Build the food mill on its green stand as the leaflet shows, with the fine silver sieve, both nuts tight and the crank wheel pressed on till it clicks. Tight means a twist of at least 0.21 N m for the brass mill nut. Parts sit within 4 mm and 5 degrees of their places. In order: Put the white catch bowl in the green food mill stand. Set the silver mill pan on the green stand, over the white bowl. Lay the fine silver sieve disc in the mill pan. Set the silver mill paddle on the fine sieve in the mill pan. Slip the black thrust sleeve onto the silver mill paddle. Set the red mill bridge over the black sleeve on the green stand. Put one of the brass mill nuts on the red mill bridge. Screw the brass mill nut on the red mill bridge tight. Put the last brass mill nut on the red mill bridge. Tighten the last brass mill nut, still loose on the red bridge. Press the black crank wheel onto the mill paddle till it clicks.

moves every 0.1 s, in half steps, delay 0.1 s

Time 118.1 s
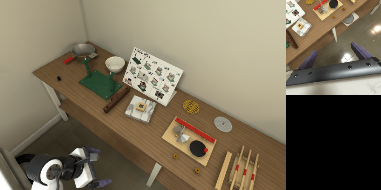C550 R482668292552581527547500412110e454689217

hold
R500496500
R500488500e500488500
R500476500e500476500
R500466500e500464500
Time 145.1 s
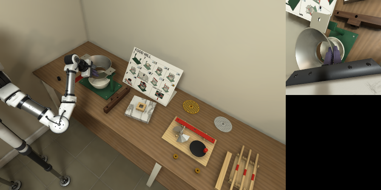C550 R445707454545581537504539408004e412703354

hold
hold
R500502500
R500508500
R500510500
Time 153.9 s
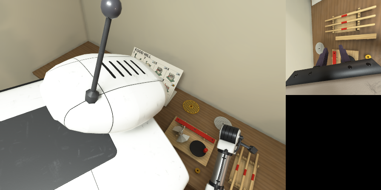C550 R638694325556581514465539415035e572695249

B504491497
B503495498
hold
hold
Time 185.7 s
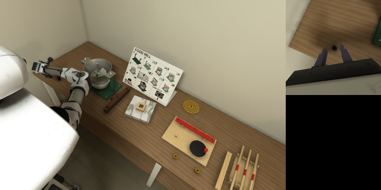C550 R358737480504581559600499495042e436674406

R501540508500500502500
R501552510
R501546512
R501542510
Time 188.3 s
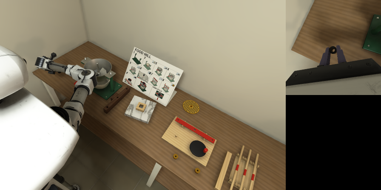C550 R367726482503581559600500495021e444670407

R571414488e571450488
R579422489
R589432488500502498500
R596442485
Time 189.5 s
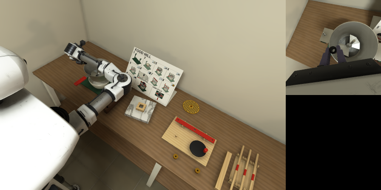C550 R425694473505581559600500492021e493653386

R583488487e547492450
R559492491
R531496495500502500500
hold
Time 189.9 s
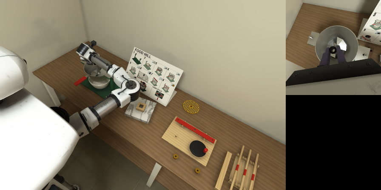C550 R441692470505581559600500492021e503652376

hold
hold
hold
R503502516
R503506532
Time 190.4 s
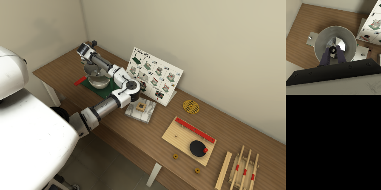C550 R441692470505581559600500491021e504652375

R503514536
R501516528
R501510516
R499504506
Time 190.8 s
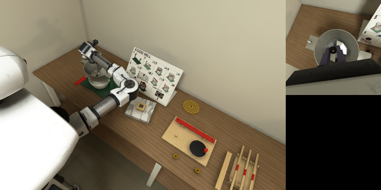C550 R442694477505581558600500491021e501654378

hold
hold
hold
R500504500
R500508500
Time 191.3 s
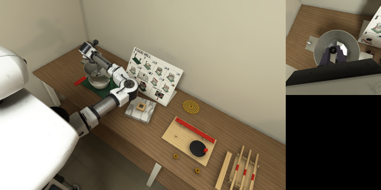C550 R442695477505581559600500491021e501654378

R500512500
R500512500
R500512500
R500512500
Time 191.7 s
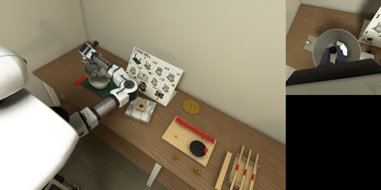C550 R442697477505581559600500491021e501655378

R500512500
R500512500
R500510500
R500512500
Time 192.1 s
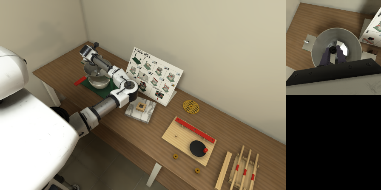C550 R442700477505581559600500491021e501657378

R500512500
R500512500
R500510500
R500512500
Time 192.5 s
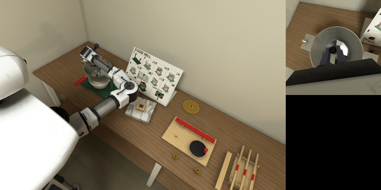C550 R442702477505581559600500491021e501658378

R500512500
R500512500
R500512500
R500512500
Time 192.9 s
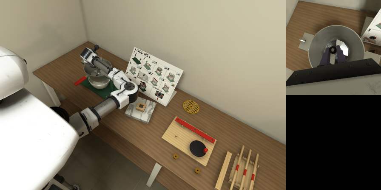C550 R442705477505581559600500491021e501660378

R500512500
R500510500
R500510500
R500512500
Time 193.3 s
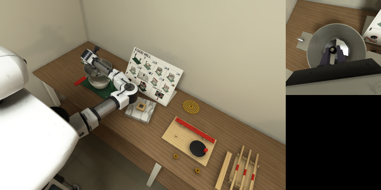C550 R442707477505581559600500491021e501661378

R500512500
R500512500
R500512500
R500512500e500498500
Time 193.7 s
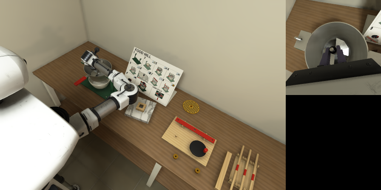C550 R442709477505581559600500491021e501662378

R500512500
R500510500
R500512500
R502510500
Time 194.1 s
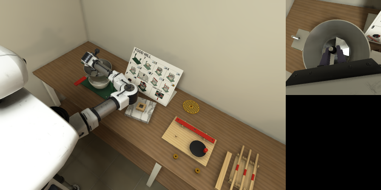C550 R442712477505581559600500491021e501663378

hold
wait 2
R500500500500500500521
hold
hold
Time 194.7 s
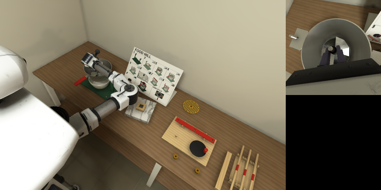C550 R442712477505581559600500491021e501663378

hold
hold
hold
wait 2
R500478500
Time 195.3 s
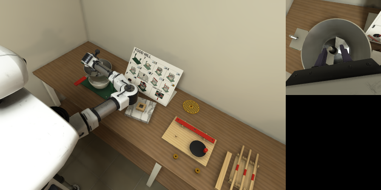C550 R442712477505581559600500491042e501663378

R500456500
R500434500
R500424500500500500506
R500416500
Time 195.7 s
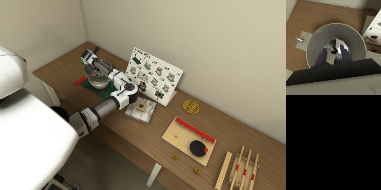C550 R442703477505581559600500491042e501657378

R500416500
R500430500e496458500
R500448502
R500474502
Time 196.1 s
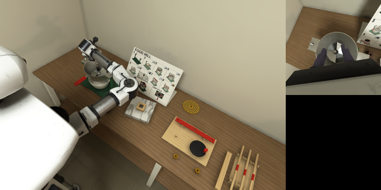C550 R442687477505581559600500491048e500649378

R500490500
hold
hold
hold
hold
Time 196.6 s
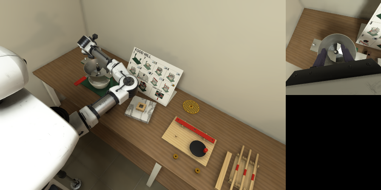C550 R442685477505581559600500491048e500649378

B501501496
B504506486
B509514470
B514521455
B519526442
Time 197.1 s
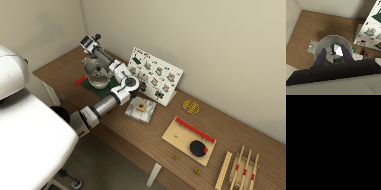C550 R449685478508581559599500487048e504649377

B521530434
B523532428
B523532428
B522530431
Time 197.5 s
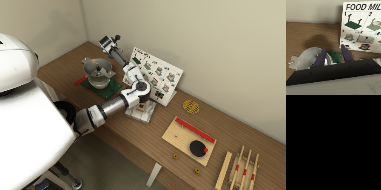C550 R482685480518581556595500469048e517649370

B519527438
B516523449
B511517463
B506510479
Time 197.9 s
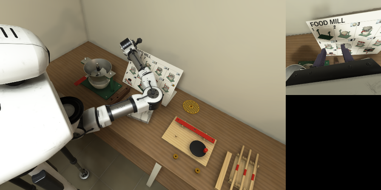C550 R516685475528581552588500452048e531649360

hold
hold
hold
hold
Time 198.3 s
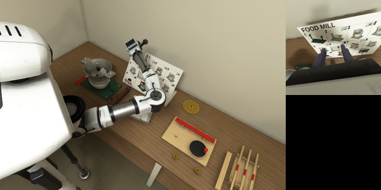C550 R520685473530581551586500450048e531649359

hold
R513508485500508504500
R531516469499516506500
R549528450497524510500
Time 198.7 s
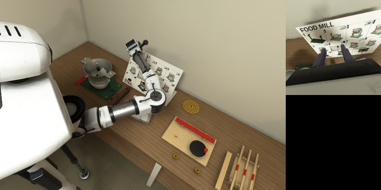C550 R523686471531581549584502445048e532650356

R560534437497530514500
R564538431497534516500e513518447
R565538429497534516500e511516447
R565538429497534516500
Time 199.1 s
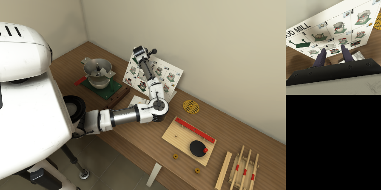C550 R534693459532585542571507430048e534653349

R565538429497534516500
R565538429497536514500
R565538429495536514500
R565538429495534516500e502514458
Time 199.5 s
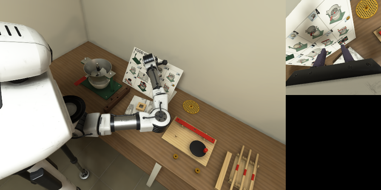C550 R549701443532590530547512413048e536659336

R565538429497534516500
R565538429497534514500
R562538431497534514500
R564538431497534516500
